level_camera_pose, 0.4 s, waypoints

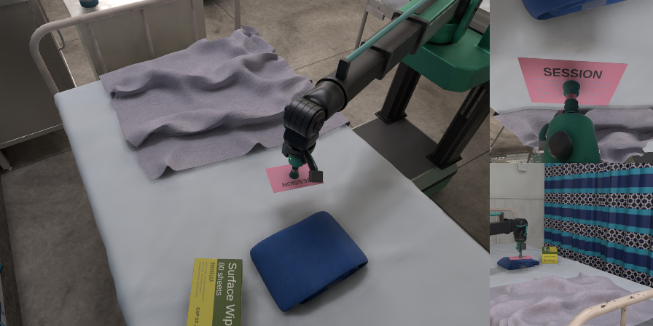R 120 686 540, 0 100 0, -86 0 -51, 0. Camera 1530, 0 76 65, 100 0 0
R530672385500600500414500449000

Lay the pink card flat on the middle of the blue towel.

R535673353500600500421500439000
